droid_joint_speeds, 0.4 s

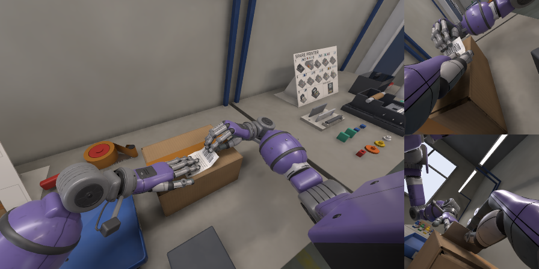R joints 43 35 3 74 136 -99 -83, 437 -226 156, 2 91 -42, 1 42 91, 0, tips 15 41 124, 20 52 125, 4 53 125, -12 49 121. L joints 64 26 -54 114 63 -62 -16, 409 -76 83, 5 -23 -97, -17 96 -24, 33, tips 55 -104 74, 27 -146 94, 5 -158 96, -18 -147 95. Torso joints 433. Base. Head -29 41. Camera 159 -40 504, 66 -37 -65, -48 -88 0

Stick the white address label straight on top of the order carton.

[0.00, 0.00, 0.00, 0.00, 0.00, 0.00, 0.00, 1.00, 0.000, 0.000, 0.000, 0.000, 0.000, 0.000, 0.000, 0.000, 0.000, 0.000, 0.000, 0.000, 0.00, 0.00, 0.00, 0.00, -0.01, 0.01, 0.00, 0.80, 0.000, 0.000, 0.000, 0.002, -0.003, -0.002, -0.001, 0.002, 0.005, 0.001, 0.002, 0.003, 0.000, 0.000, 0.000, 0.000, 0.00, 0.00]
